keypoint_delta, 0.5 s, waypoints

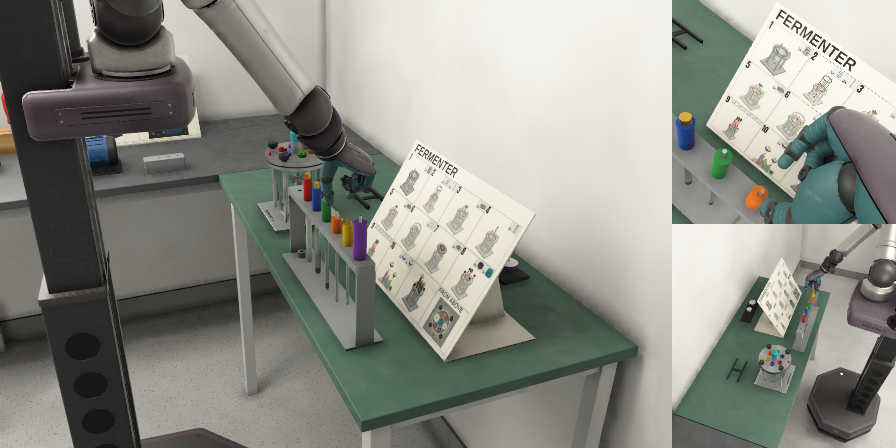R 7 464 1087, -15 97 21, 80 -1 60, 17, tips 15 24 125, 15 70 126, 6 43 74, -10 40 67, -22 39 60. Base. Camera 711, 0 43 90, 100 0 0

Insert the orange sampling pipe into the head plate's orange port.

R497529503496499497503499502t500500500i500500500m500500500r500500500l500500500 B500500500
